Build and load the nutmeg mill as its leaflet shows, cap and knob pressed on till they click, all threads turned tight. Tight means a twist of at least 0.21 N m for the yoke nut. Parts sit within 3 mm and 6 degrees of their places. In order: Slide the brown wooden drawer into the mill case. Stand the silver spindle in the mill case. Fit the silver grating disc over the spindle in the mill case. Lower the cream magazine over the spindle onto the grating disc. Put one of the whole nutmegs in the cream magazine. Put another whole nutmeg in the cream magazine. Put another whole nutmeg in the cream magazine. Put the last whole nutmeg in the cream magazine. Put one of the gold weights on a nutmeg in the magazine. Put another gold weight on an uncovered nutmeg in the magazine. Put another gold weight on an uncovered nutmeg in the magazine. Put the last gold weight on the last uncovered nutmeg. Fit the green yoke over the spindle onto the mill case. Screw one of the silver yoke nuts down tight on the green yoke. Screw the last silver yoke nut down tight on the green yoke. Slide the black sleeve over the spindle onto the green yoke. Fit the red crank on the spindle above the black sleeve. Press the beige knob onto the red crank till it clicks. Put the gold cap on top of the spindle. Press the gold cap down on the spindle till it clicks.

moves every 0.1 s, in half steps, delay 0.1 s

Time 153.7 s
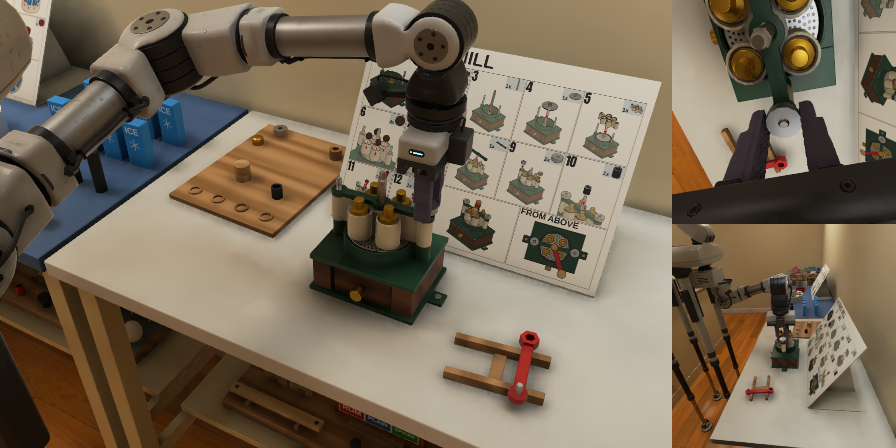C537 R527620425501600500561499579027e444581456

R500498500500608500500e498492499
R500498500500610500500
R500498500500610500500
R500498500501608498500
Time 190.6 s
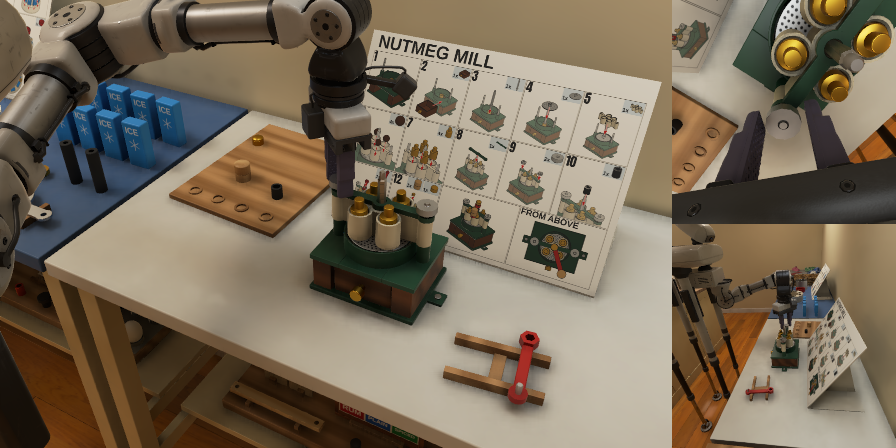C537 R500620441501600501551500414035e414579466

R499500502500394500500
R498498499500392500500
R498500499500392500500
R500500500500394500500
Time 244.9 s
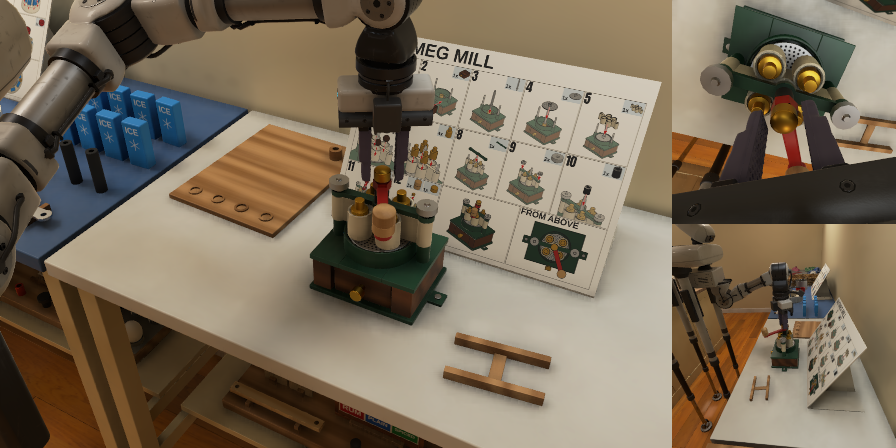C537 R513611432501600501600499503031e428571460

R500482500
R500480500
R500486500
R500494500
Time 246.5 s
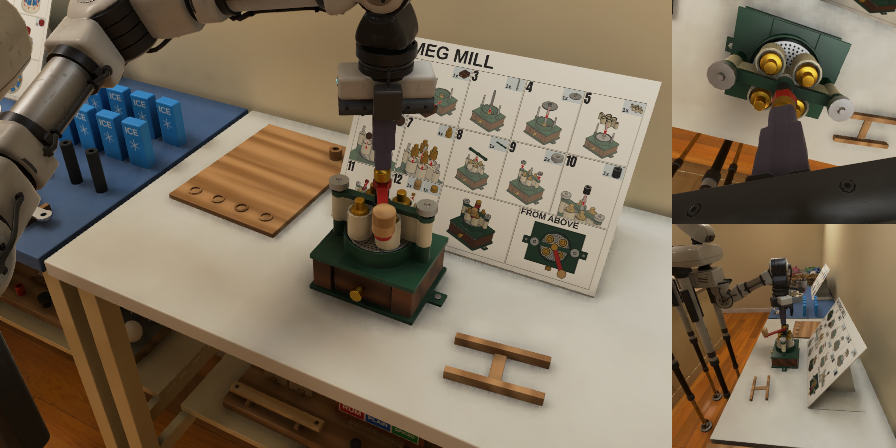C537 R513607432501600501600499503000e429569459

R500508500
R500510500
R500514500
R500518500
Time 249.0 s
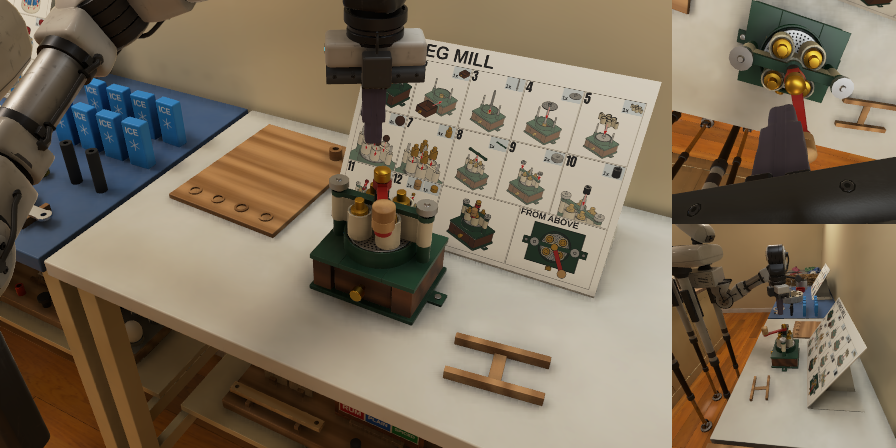C537 R507593429501600500600499502009e424561457

R455422479500500500540
R464438482500500500540
R475458488
R487480495
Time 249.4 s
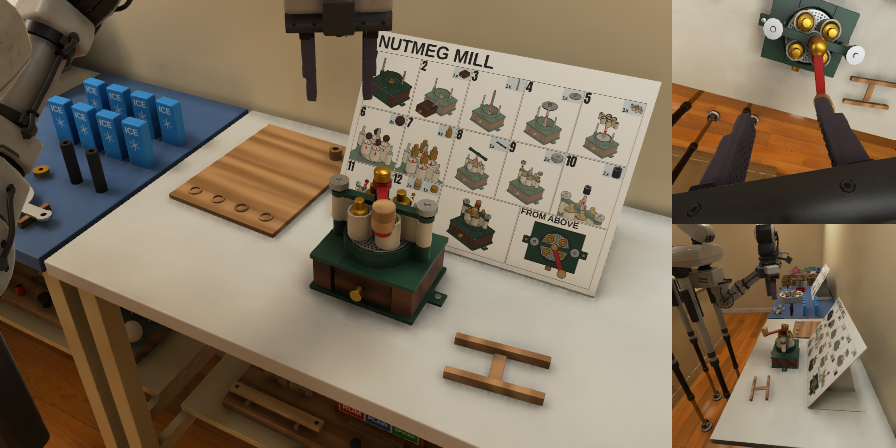C537 R498578425501600501600499502067e420555455

hold
R500500500
hold
hold
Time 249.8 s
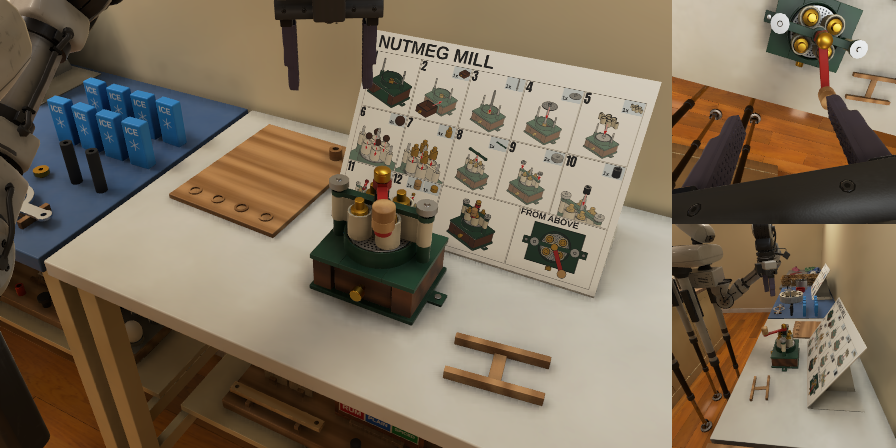C537 R497576424501600501600499502071e419554455

hold
hold
hold
hold
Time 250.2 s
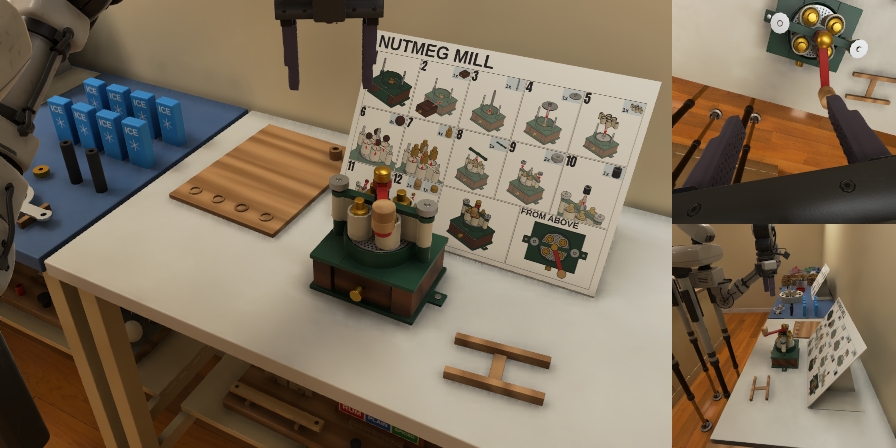C537 R497576424501600501600499502071e419554455

hold
hold
hold
hold
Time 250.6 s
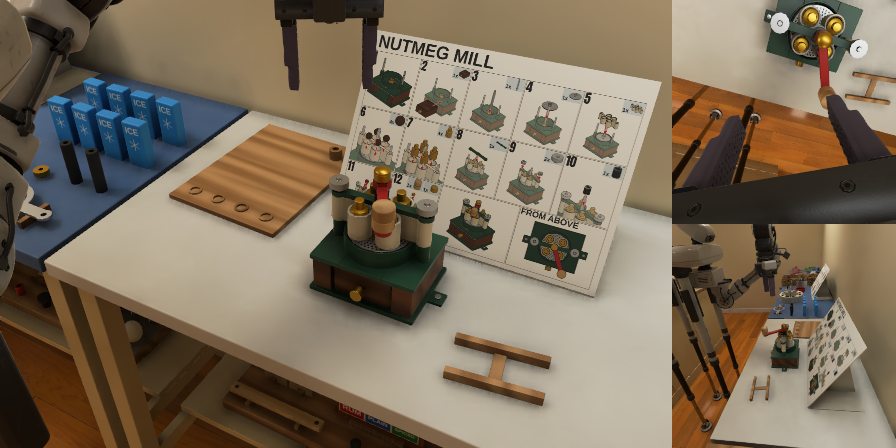C537 R497576424501600501600499502071e419554455

done
